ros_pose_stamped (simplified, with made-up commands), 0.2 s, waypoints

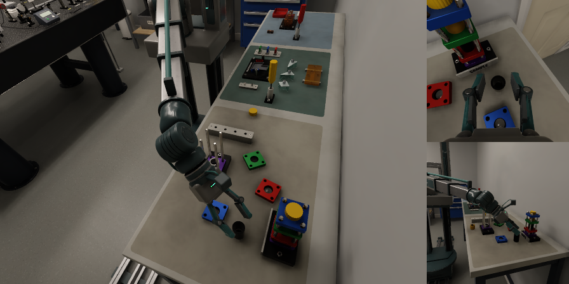R 823 563 70, 30 69 -66, 92 -39 0, 47. Camera 1010 624 572, -59 -30 -75, -37 93 -8
pose: {position: {x: 0.8227, y: 0.5626, z: 0.0702}, orientation: {x: -0.760, y: -0.501, z: -0.345, w: 0.228}}
gripper: {position: 0.0472}

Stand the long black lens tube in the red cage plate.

pose: {position: {x: 0.8232, y: 0.5648, z: 0.0571}, orientation: {x: -0.760, y: -0.501, z: -0.346, w: 0.228}}
